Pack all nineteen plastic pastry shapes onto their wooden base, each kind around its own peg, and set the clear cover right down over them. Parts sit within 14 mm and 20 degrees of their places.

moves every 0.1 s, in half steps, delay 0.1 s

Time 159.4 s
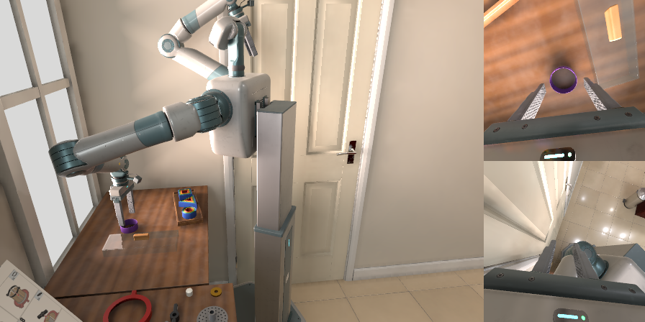C523 R514527631540591512529500404042e420516623 L369695542499600500491500400093e370591465

hold
L504526502500500498497
L504554504500500498496
L504564502
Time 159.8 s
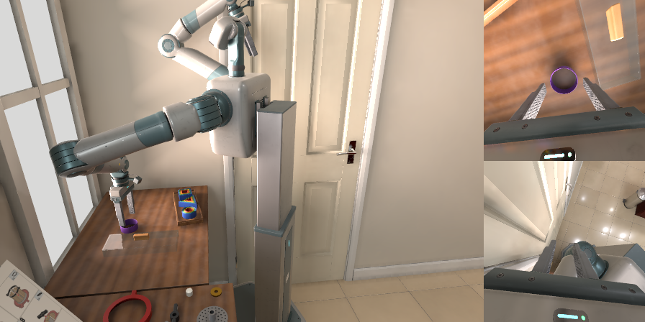C523 R514527631540591512529500404042e420515623 L369697542500600500492500400089e370591465

L502550502500502500497
L502528500
L504510500500500500497
hold
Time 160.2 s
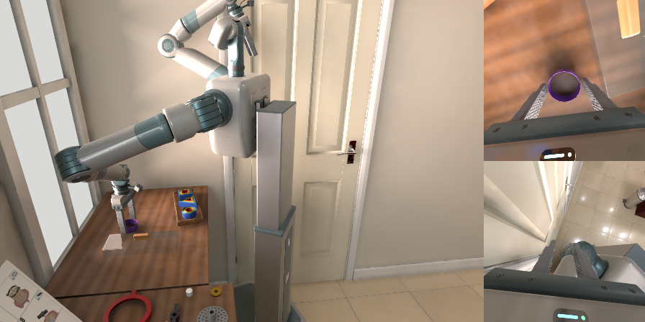C523 R514527631540591512529500404042e420516623 L369706542501600500491500400083e371597468

L502498502500500500497
hold
L502498502500500500497
hold
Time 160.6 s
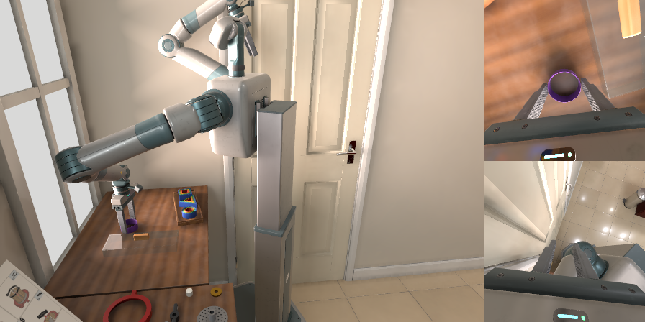C523 R514527631540591512529500404042e420515623 L369706542501600500491500400077e371597468

L502496500500500502497
hold
L502492500
L502462500500500500497
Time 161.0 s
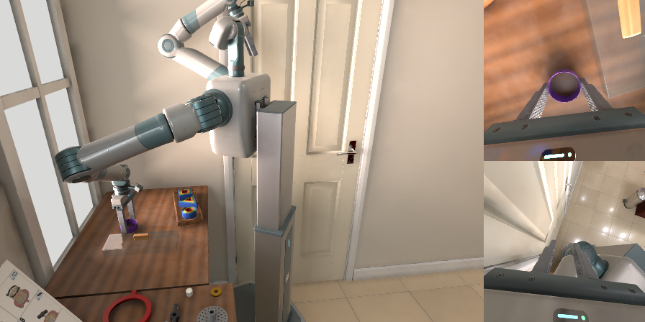C523 R514527631540591512529500404042e420516623 L369706542500600500491500400075e371597468

L506428502
L529408510500500500496
L557412518500500500509
L588438526498500500509e488482521
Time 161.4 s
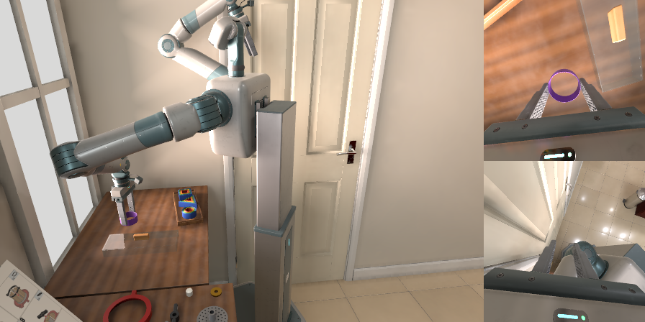C523 R514527631540591512529500404042e420515623 L371694543500600500491500400073e371592465

L606464532e489504537
L620486535e490522549
L622494537e492532556
L624498537
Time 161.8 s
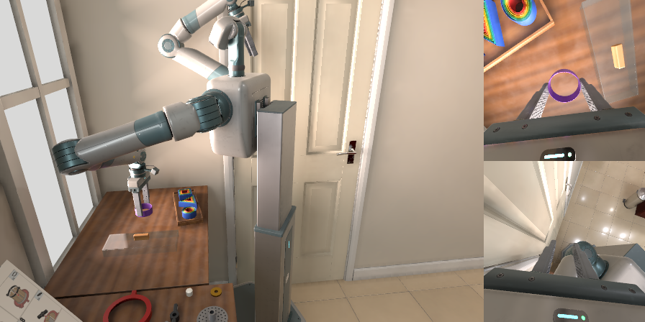C523 R514527631540591512529500404042e420516623 L389688548500600500491500400074e369592470

L622498539
L622498537
L622498537
L622500537
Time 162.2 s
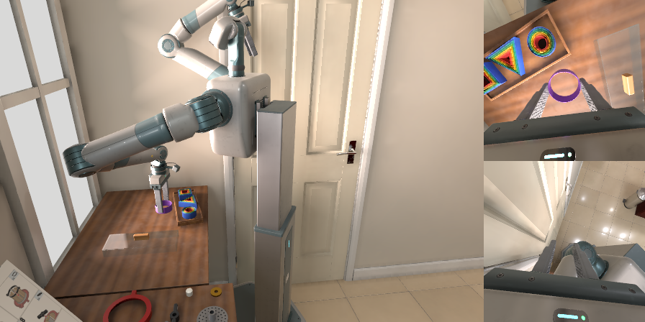C523 R514527631540591512529500404042e420516623 L410688555500600500491499400074e368600483

L620504537
L606512532
L589520524500500498500
L553516516
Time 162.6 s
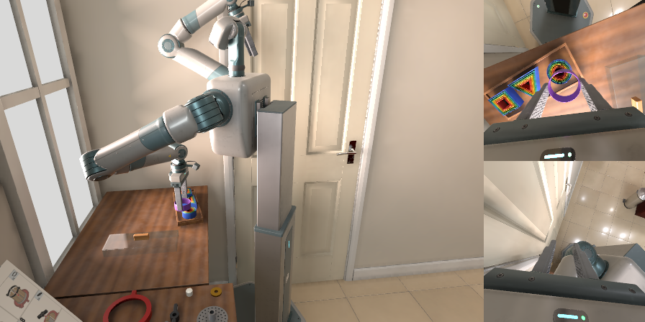C523 R514527631540591512529500404042e420516623 L430689561500600499491499400074e372611499

L526508506
hold
L502500498
hold
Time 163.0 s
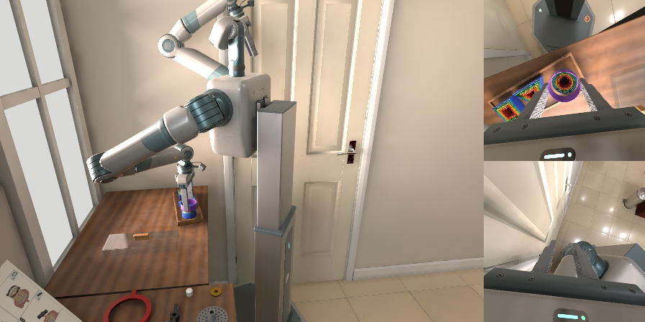C523 R514527631540591512529500404042e420516623 L435691562501600500491500400074e374616504

hold
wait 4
L500502498502500502500
L500506498
L500516496
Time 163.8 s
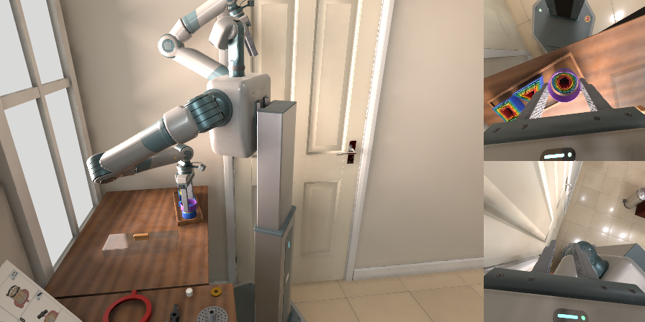C523 R514527631540591512529500404042e420516623 L435691562500600500491500400074e374616504

L500524498
L502534500
L502538500
L502536500e508512499
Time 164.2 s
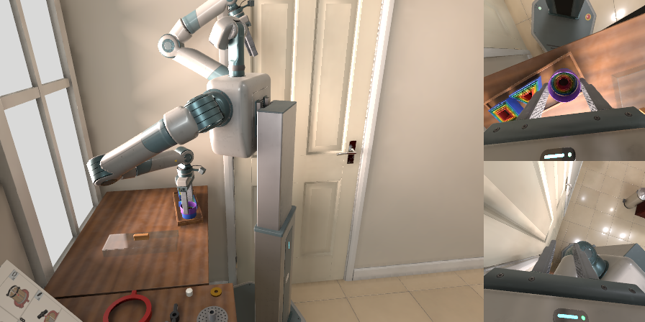C523 R514527631540591512529500404042e420516623 L434695562500600500491500400074e375618503

L502528500500500502510e502506498
L502516500
hold
hold
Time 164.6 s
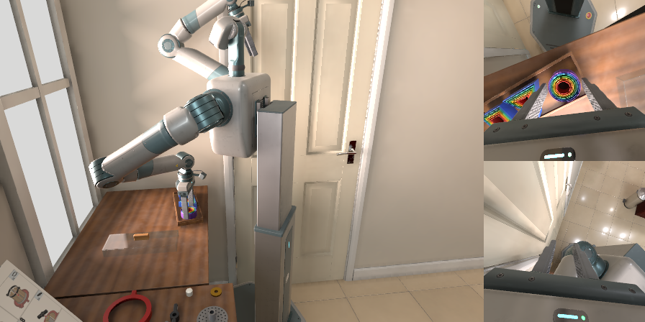C523 R514527631540591512529500404042e420515623 L434701562499600500491500400084e376620503

L504494498
L504464498
L498432494
L476424468500496500500
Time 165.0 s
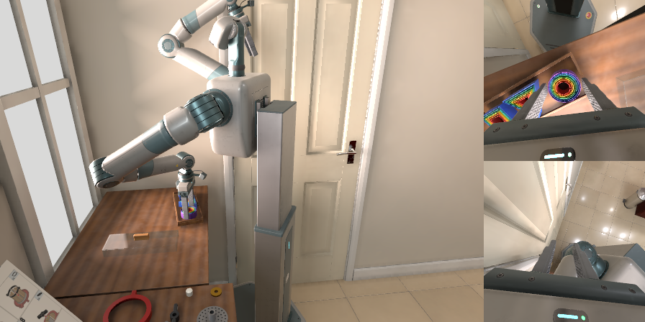C523 R514527631540591512529500404042e420516623 L435700561499600500491500400084e376619503

L452438438500492500497
L434464409500488500500
L425482398500488500497
L421494392500488500500
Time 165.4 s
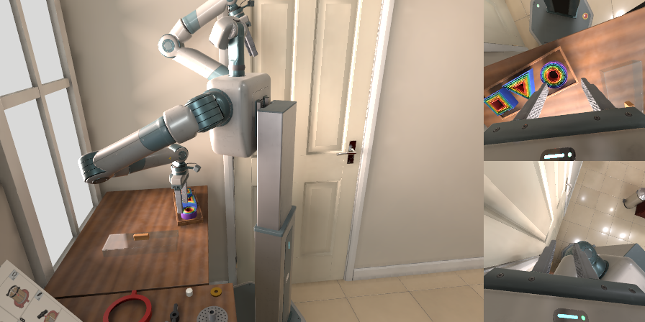C523 R514528631540591512529500404042e420516623 L428689553499600500495500400081e372610491

L421498392500490500497
L421498394500488500500e525428347
L421498396498488500497
L421498396498488500500
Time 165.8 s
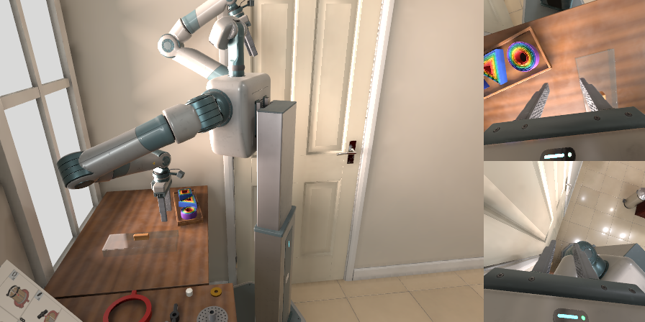C523 R514527631540591512529500404042e420515623 L413688534500600501502501400075e374599462

L423500396498488500500
L431500405500490502500
L442502420500492502500
L463500449
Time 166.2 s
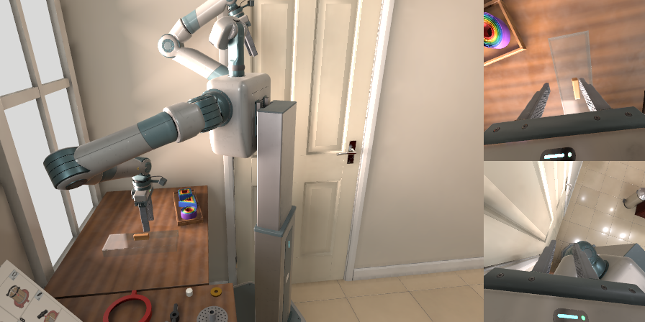C523 R514527631540591512529500404042e420516623 L400688516500600500509500400072e383589440

L484500477
L496498496
hold
hold
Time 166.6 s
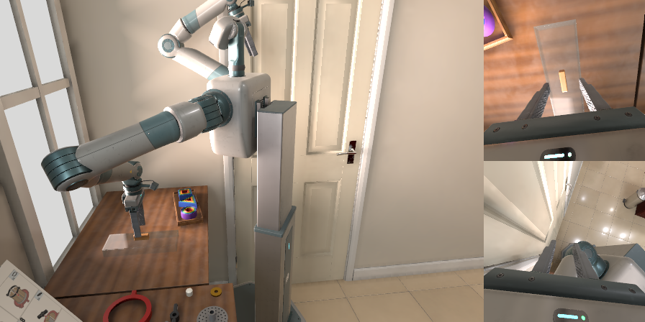C523 R514527631540591512529500404042e420516623 L395689509499600501511501401072e387586433

L504498500500498500500
hold
L504514502500500500469
L502540504500500500500
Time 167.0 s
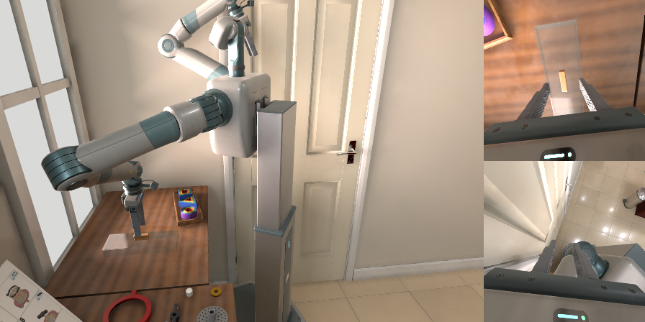C523 R514527631540591512529500404042e420516623 L395688509499600500512500401072e387586433

L502558504e488524523
L502556502e490524521
L502538502500500500500e493516516
Le497510508
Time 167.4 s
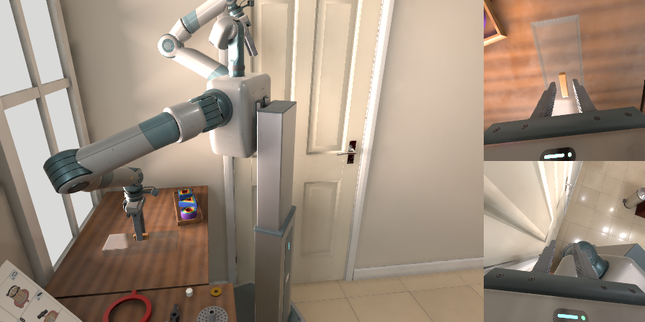C523 R514527631540591512529500404042e420516623 L394697510500600500512500401041e386589436

L502504500
hold
L502498500500500500467
hold
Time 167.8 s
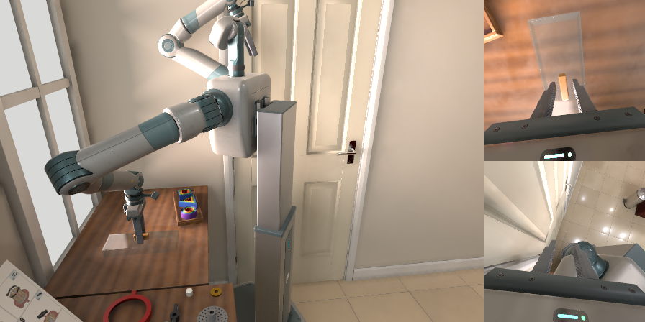C523 R514527631540591512529500404042e420516623 L394699510500600500512500401041e385590436

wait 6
L504498502
hold
hold
L502452502
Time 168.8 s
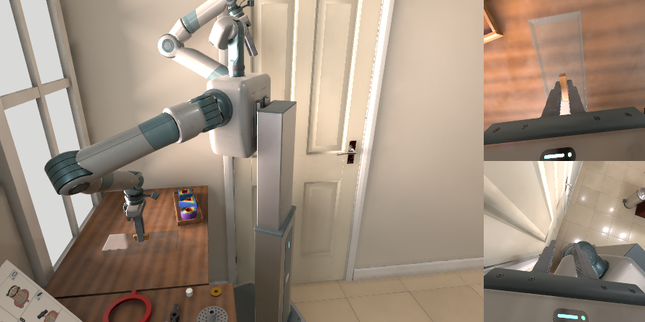C523 R514527631540591512529500404042e420516623 L394699510500600500512500401016e385591436

L504410506500502500500
L512396525500516500500
L525416546498530500500
L533448569498542500500
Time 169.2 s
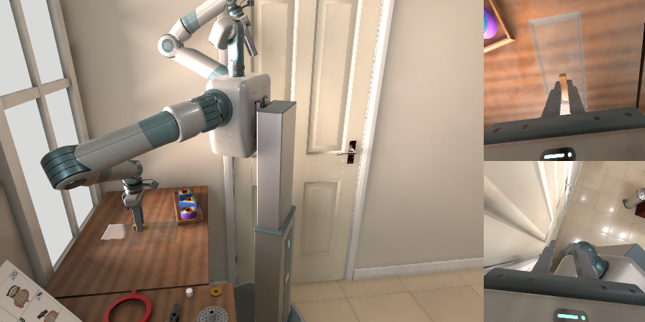C523 R514527630540591512529500404042e420516623 L395686512500600501507501400016e386585434

L536470583500546500500e443506592
L540486589500546500500e440510606
L542494591500546500500
L544496591500546500500
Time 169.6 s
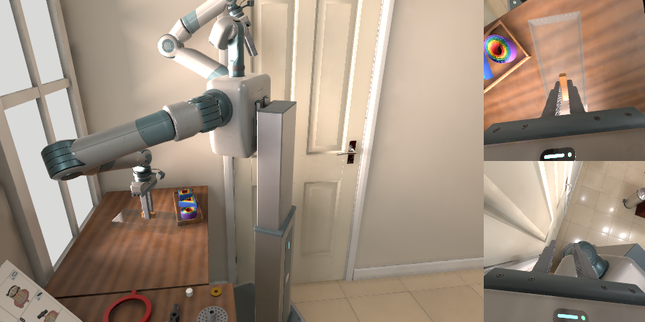C523 R513527631540591512529500404042e420516623 L401681526500600500479500402016e377586448

L544498591500546500500
L544496591502544500500
L542496591502544500500
L542496591502546500500
